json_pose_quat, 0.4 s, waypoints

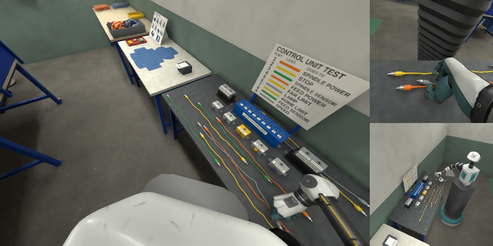R 137 -402 38, -37 -18 -91, -33 94 -5, 14, tips 17 27 107, 17 67 108, 6 44 75, -10 40 66, -22 39 59. Base. Head 15 54. Camera 60 12 731, 57 15 -81, 25 -97 0
{"arm": {"position": [0.137, -0.402, 0.038], "rotation": [0.200, 0.161, -0.965, 0.059], "gripper": 0.014, "thumb": [0.017, 0.027, 0.107], "index": [0.017, 0.067, 0.108], "middle": [0.006, 0.044, 0.075], "ring": [-0.010, 0.040, 0.066], "little": [-0.022, 0.039, 0.059]}, "base": [0.000, 0.000, 0.000], "head": [0.253, 0.946]}

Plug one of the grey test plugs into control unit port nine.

{"arm": {"position": [0.137, -0.400, 0.029], "rotation": [0.199, 0.162, -0.965, 0.060], "thumb": [0.017, 0.027, 0.106], "ring": [-0.010, 0.041, 0.066], "little": [-0.021, 0.039, 0.060]}}
